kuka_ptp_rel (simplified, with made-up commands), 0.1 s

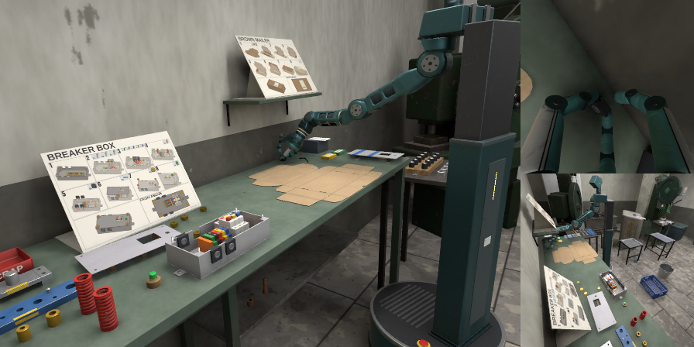R joints -16 53 32 38 -66 36, 738 249 37, 71 20 -67, 55 -75 37, 32, tips 0 -25 152, 19 11 151, -23 13 152. Torso joints 674. Base. Camera -710 1295 433, 82 -51 -27, -54 -84 -6

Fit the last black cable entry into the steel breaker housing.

GRIP(11.2)
